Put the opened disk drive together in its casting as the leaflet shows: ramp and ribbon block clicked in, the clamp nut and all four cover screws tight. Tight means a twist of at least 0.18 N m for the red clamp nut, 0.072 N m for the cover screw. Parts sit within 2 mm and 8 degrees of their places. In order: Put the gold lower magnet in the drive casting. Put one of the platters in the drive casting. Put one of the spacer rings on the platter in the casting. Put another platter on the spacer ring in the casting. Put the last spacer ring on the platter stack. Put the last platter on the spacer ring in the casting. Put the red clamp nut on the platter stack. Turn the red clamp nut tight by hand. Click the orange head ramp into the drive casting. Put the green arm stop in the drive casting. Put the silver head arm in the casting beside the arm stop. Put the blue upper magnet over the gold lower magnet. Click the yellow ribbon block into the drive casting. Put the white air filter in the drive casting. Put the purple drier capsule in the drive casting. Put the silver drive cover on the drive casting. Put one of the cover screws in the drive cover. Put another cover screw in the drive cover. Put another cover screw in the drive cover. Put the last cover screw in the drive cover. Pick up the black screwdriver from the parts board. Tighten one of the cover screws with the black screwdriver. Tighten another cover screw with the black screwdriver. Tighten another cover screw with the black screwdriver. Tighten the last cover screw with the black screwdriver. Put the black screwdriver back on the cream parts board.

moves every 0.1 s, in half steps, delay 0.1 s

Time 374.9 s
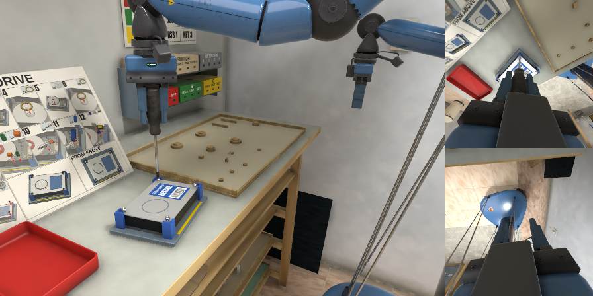C521 R611555488499600500538500592045e684504456 L469545401499600499593501536030e548492385

L502506499500386500500
L500506500500386500500
L500506500500384500500
L500508500500384500500
L502508499500384500500
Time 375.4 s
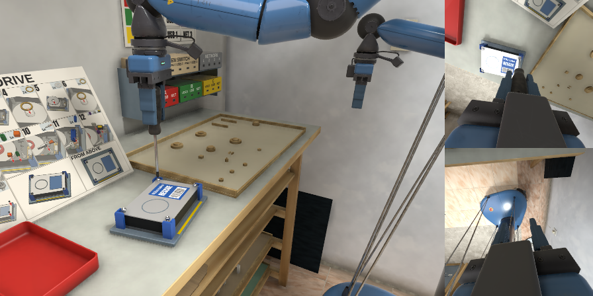C521 R611555488499600500538500592045e684504456 L469545401500600499511501599030e547491385

L502506499500384500500
L500506500500386500500
L500506500500386500500
L500506500501384502500
L502508499501384502500
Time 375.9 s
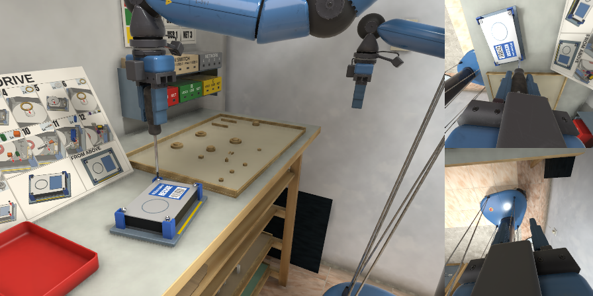C521 R611555488499600500538500592045e684504456 L469545401501600499417502555030e546491385

L502508499500384500500
L500508500500394500500
L500510500500434500500
L500514500500476500500
L500516500
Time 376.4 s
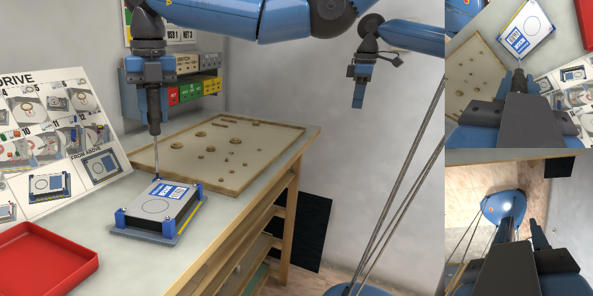C521 R611555488499600500538500592045e684504456 L469545401501600500406501465030e547491385

L500516500500508500500
L500514500500550500500
L500514500500592500500
L500514500500612500500
L500514500500618500500
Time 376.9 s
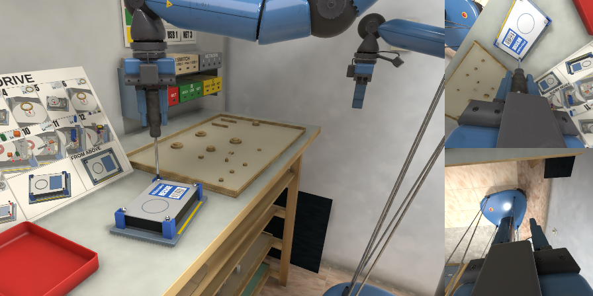C521 R611555488499600500538500592045e684504456 L469546401501600500400501498030e546491385

L500514500500618500500
L500514500500616500500
L500514500500616500500
L500514500500618500500
L498514501502618499500
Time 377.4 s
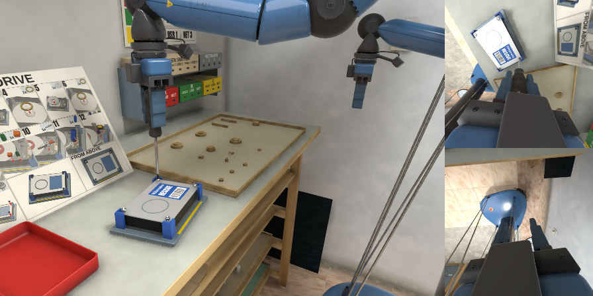C521 R611555488499600500538500592045e684504456 L469546401501600499452502588030e547491385

L498514501502618499500
L498514501500616500500
L500514500501616502500
L500514500503618501500
L501514502500618500500
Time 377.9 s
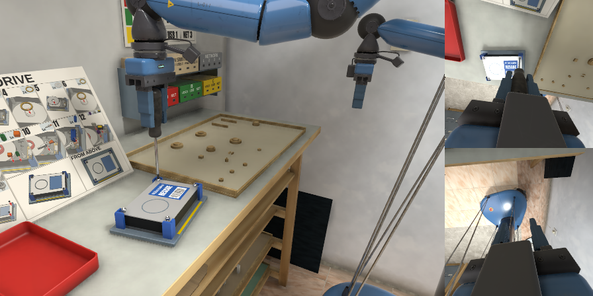C521 R611555488499600500538500592045e684504456 L469546401500600499556501583030e547491385

L499514503500618500500
L501514502500616500500
L500514500502616499500
L500514500502618499500
L501514502500618500500
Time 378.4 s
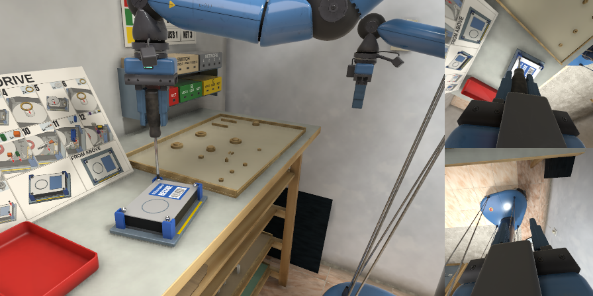C521 R611555488499600500538500592045e684504456 L469546401499600500599501488030e547492385

L503514501500618500500
L502514499500618500500
L502514499502610499500
L500514500500568500500
L500514500500524500500
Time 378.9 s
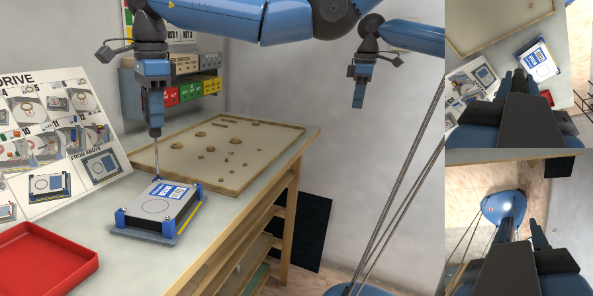C521 R611555488499600500539500592045e684504456 L469546401499600501536501407030e547492385

hold
hold
L500508500500502500500
L500502500500494500500
L500500500500452500500
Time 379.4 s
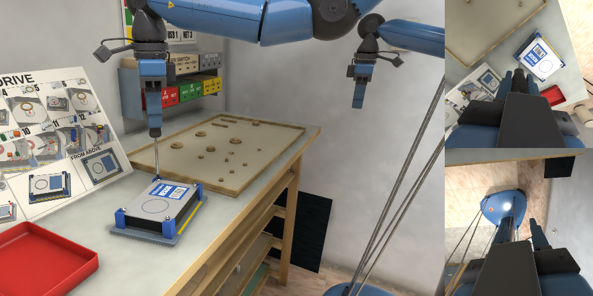C521 R611555488499600500539500592045e684504456 L469546401500600501527501404030e547492385

L500500500500408500500
L503504501500390500500
L503506501500386500500
L500506500500384500500
L497506499500384500500
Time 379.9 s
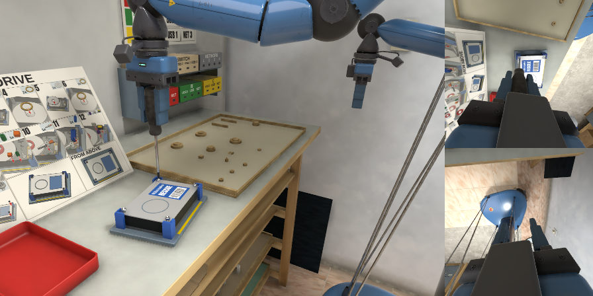C521 R611554488499600500538500592045e684504456 L469545402499600500592501461030e548492385

L500508500500386500500
L500508500500386500500
L500506500500384500500
L500506500500384500500
L502506499500384500500
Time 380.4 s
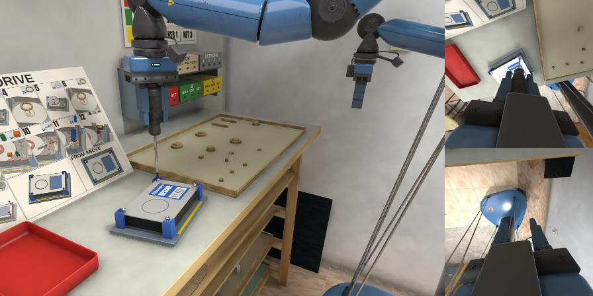C521 R611555488499600500538500592045e684504456 L469545402499600499577501564030e547492385

L502506499500384500500
L499508498500386500500
L499508498500386500500
L502506499500384500500
L502506499500384500500
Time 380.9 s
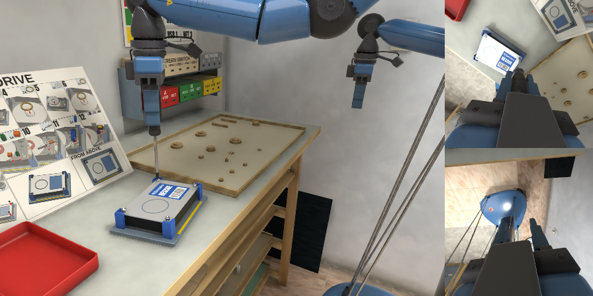C521 R611555488499600500538500592045e684504456 L469545401501600499478501598030e547491385

L500506500500386500500
L500506500500386500500
L501506502501384502500
L503508501501384502500
L502508499500386500500
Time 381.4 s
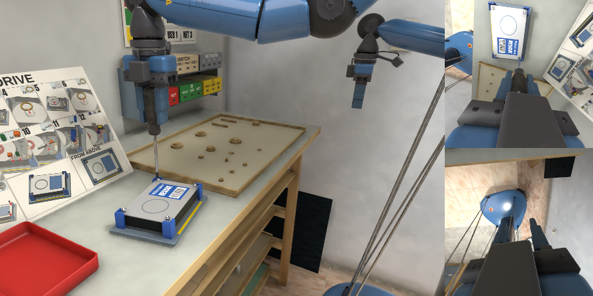C521 R611555488499600500538500592045e684504456 L469545401501600500403501525030e546491385

L500508500500394500500
L500510500500432500500
L500514500
L500516500
L500516500500508500500
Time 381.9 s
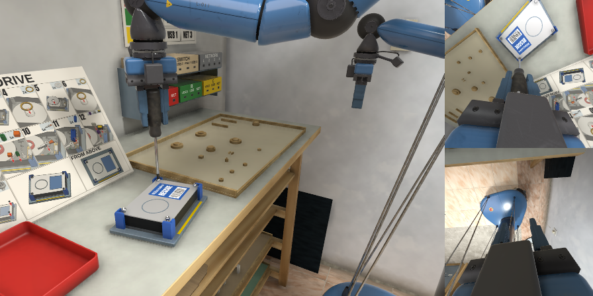C521 R611555488499600500539500592045e684504456 L469546401501600501407501464030e547491385

L500516500500548500500
L500516500500592500500
L500514500500612500500
L499514498500618500500
L499514498500618500500
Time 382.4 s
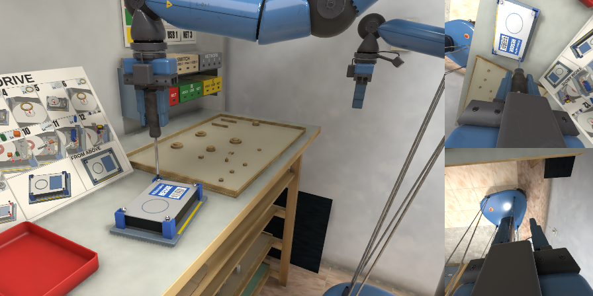C521 R611555488499600500538500592045e685504456 L469546401501600500405501530030e546491385

L500514500500616500500
L500514500501616502500
L500514500500618500500
L498514501500618500500
L498514501500618500500
